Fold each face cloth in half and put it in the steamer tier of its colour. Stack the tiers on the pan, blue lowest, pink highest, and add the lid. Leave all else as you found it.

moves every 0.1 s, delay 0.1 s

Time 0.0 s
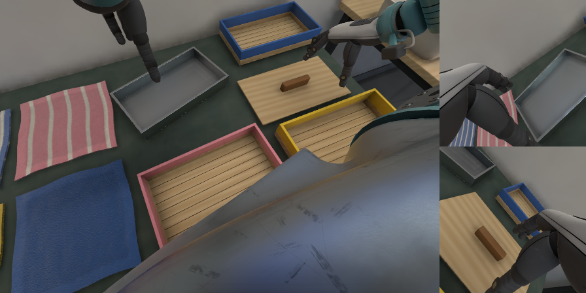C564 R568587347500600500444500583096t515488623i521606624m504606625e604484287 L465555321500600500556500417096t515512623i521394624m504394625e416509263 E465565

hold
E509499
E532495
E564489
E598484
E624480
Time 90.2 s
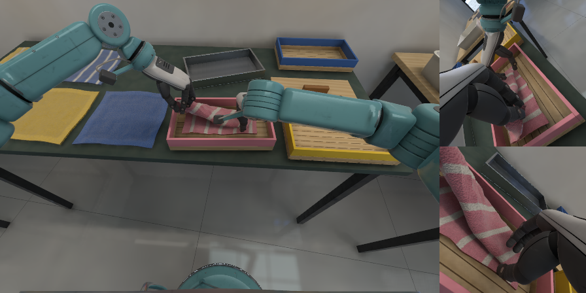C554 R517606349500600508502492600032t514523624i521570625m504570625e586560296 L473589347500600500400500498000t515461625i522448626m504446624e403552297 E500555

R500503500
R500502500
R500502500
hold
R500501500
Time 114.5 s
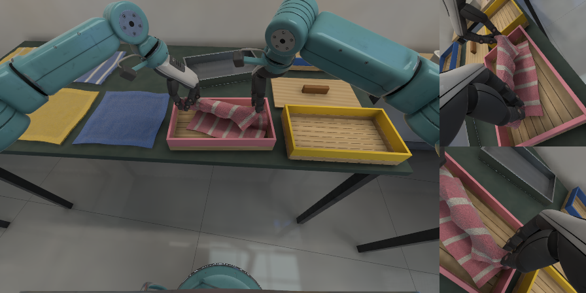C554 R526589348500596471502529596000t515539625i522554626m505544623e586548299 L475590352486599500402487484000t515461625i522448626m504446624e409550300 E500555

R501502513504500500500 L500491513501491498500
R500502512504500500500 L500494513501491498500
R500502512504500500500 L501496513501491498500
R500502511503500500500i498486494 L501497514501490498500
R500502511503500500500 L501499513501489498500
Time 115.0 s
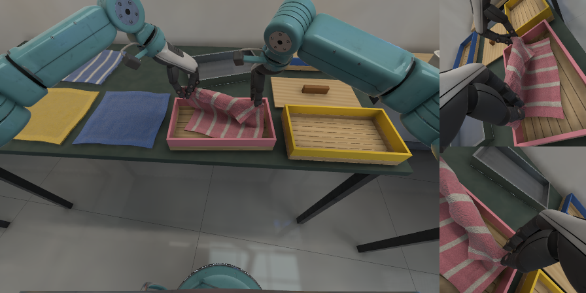C554 R526590355499598479502521598000t515539625i522554626m505544623e585549299 L475586360491600500406492467000t515461625i522448626m504446624e411548301 E500555

R500503511504500500500 L500500513501488498500
R501503511504500500500 L500501513501488498500
R501503510503500500500 L500501513501488498500
R501503510503500500500 L500501512501488498500e501497501
R500503510503500500500 L500501512501488498500
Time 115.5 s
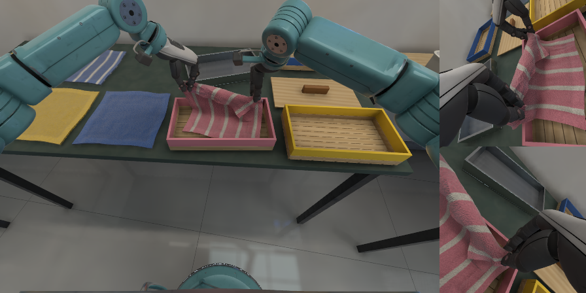C554 R526591361499599484502516599000t515539625i521555626m505544623e584550300 L476586366495600499415496447000t514461625i522448626m504445624e412548302 E500555

R500504510503500500500 L500500512501488498500
R500504510503500500500 L501502513501488498500
R501504510504500500500e500499501 L501502513501488498500
R501504509504500500500 L501502513500488498500
R501503509503500500500 L500501513501488499500
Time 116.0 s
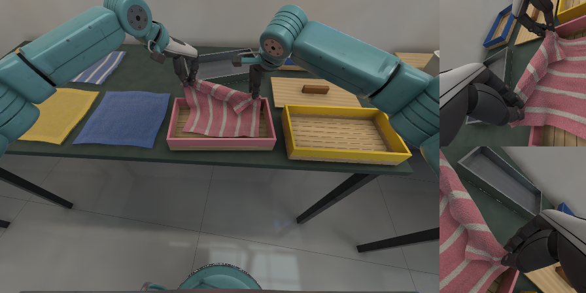C554 R526593366499599490502510599000t515540625i521555626m505544623e582550300 L477586372499600500427499432000t514461625i522448626m504445625e414547302 E500555

R501503510502500500500 L500502514501488499500
R501504510502500500500 L500504514500488500500
R501504510502500500500 L500506514500488500500
R502504510502500499500 L501508514501488500500
R502504509502500499500 L500510515501488500500
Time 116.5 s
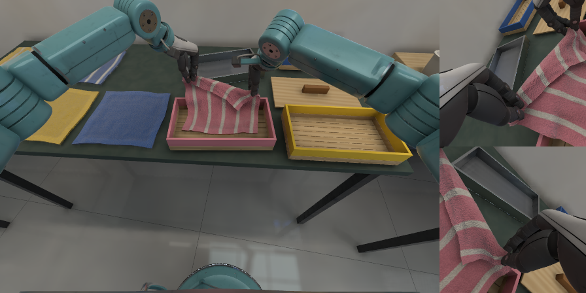C554 R526594372499600494502506600000t515540625i521555626m505544623e580550301 L477588380500600500445500416000t513461625i522448626m504444625e420547304 E500555

R502505509502500500500 L500512515500488501500
R502505510502500500500 L500514515500488501500
R502505510502500500500 L500515515500488500500
R502505509502500500500i499484494 L499515515500487500500
R502505508502500500500 L499515515500488501500
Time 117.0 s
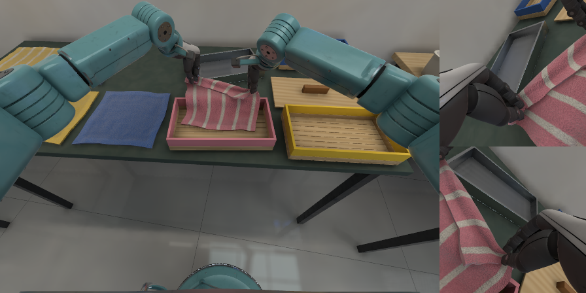C554 R527597377499600498502502600000t515541624i521556626m505544623e578552301 L478595388501600500464500407000t513461625i522448626m504444625e430549306 E500555

R503503505 L499510510501492501500
hold
R502500500
hold
hold
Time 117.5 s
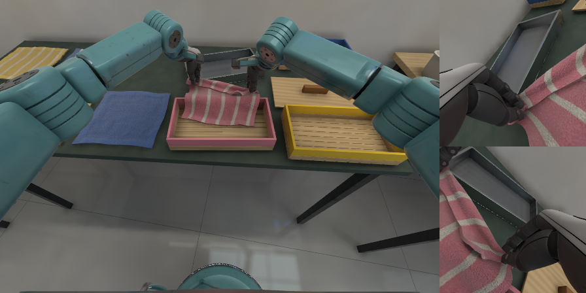C554 R527598379499600500502500600000t516542624i522556627m505545623e577552301 L479598391500600501473501404000t513461625i522448626m504444625e433549306 E500555

R502494495 L498491493499502501500
R501487489500500499500 L498482485499504501500e478491498
R500485486 L498478481500505501500
R500488486 L498482481500506501500
R501492487 L499486482499506500500
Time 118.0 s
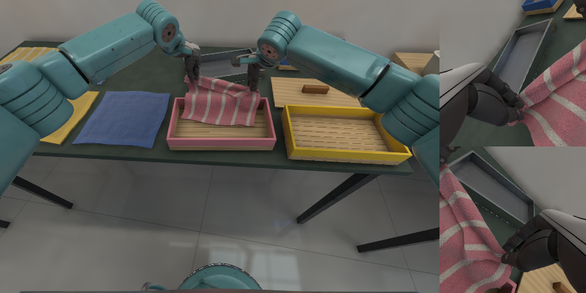C554 R526593375500600500501500600000t516542624i522556627m505545623e580550301 L479590384499600501466501406000t513461625i522448626m504444625e424546305 E500555

R500494487 L499491482499506500500
R500497486500500499500 L499495481499505500500
R500500485 L499499480499505500500
R500502485e508499497 L499500480499505500500
R500503486 L498500480499505501500
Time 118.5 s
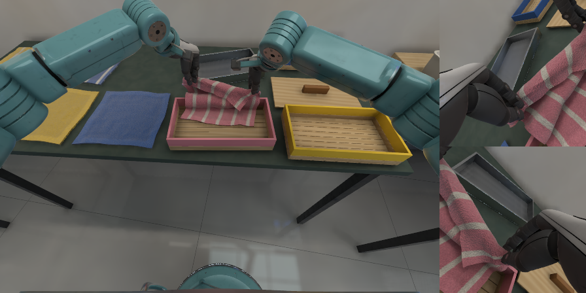C554 R526591368501600500502500600000t516542624i522556627m505545623e584551299 L478588376500600500458500409000t513461625i522448626m504444625e417547303 E500555

R500503489 L498500484500505501500
R499504492 L499501489500505500500
R500505497 L500503495
R500506500 L500504499
R500507502 L500508501
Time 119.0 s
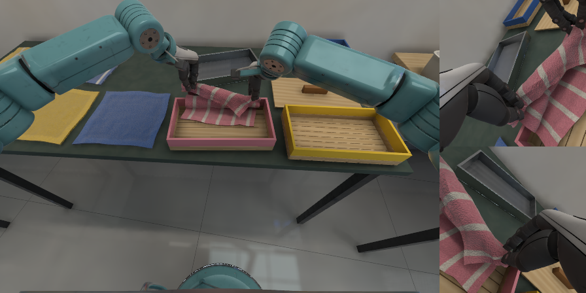C554 R526594364501600500502500600000t516542624i522556627m505545623e586552298 L478589370499600500452500412000t513461625i522448626m504444625e411548301 E500555

R500509503 L500511502
R501511505 L500513505
R501511506 L500513507
R500507504 L500509505
R500502502
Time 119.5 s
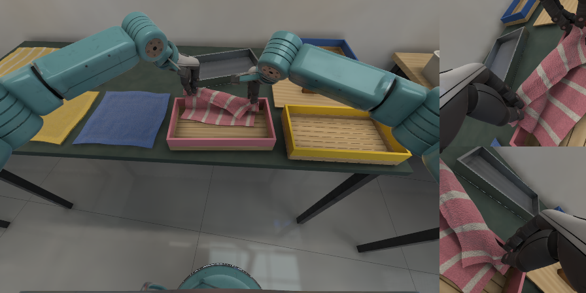C554 R526599366501600500502500600000t516542624i522556627m505545623e585554298 L478595372499600500452500412000t513461625i522448626m504444625e413550301 E500555

hold
hold
R498490494497500500500 L500498494500504500500
R497481487493500501500 L501496488500508500500
R496477484492500501500 L501495485500510500500
R497480484492500500500 L501496485500510499500
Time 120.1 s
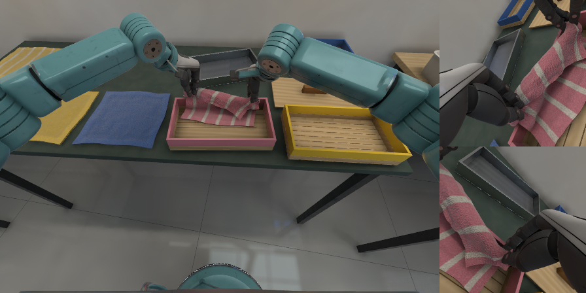C554 R525595364500600495502505600000t516542624i522556627m505545623e585552299 L478594370499600500447500415000t513461625i522448626m504445625e412551301 E500555

R497485483492500500500 L501497486500509499500
R497490482492500500500 L501497487499509500500e492496497
R497495479492500500500e502494500 L501498487499508500500
R497497476493500500500 L501498488500505500500
R498499474493500500500 L501499488500504500500
